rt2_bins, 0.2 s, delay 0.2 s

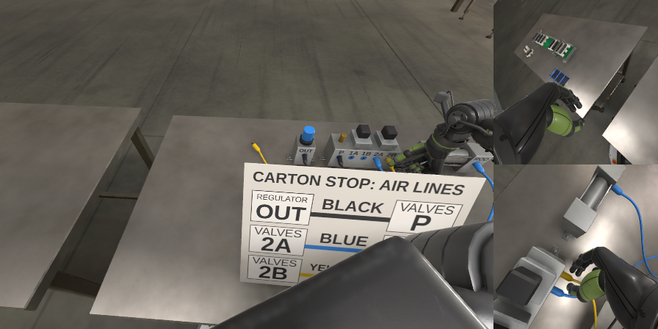R 276 -599 61, 36 47 -81, -37 -73 -58, 20, tips 15 29 124, 24 64 125, 6 65 125, -10 40 66, -21 39 60. L 361 300 343, -14 -23 -96, -74 -62 26, 20, tips 15 -30 125, 24 -64 125, 6 -64 125, -10 -40 66, -21 -39 60. Base. Head -23 52. Camera 90 -31 574, 57 -24 -79, -39 -92 0

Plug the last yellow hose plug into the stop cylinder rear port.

0 130 145 152 126 131 133 201 128 128 128 128 128 128 128 128 128 128 128 128 128 128 128 128 128 128 128 128 128 203 128 128 128 128 128 128 128 128 128 128 128 128 128 128 128 128 128 128 128 128
